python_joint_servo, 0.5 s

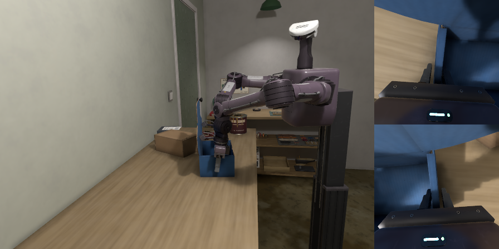R joints 98 15 -110 92 -70 -2 -11, 503 -26 46, 15 0 -99, -3 -100 0, 24. L joints 99 45 -112 102 -68 -4 -36, 509 207 45, 15 -1 -99, -3 -100 0, 24. Torso joints 940. Base. Camera 545 1281 519, 8 -97 -23, -100 -7 -5
right.servo_j([1.702, 0.257, -1.924, 1.598, -1.214, -0.036, -0.198])
right.gripper.move(0.024)
left.servo_j([1.723, 0.787, -1.959, 1.779, -1.183, -0.073, -0.626])
left.gripper.move(0.024)
torso.move(0.940)
base.move(0.000, 0.000, 0.000)

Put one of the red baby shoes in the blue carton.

right.servo_j([2.009, 0.391, -1.969, 1.786, -1.228, 0.181, -0.095])
right.gripper.move(0.064)
left.servo_j([1.872, 0.790, -1.960, 1.833, -1.266, 0.021, -0.577])
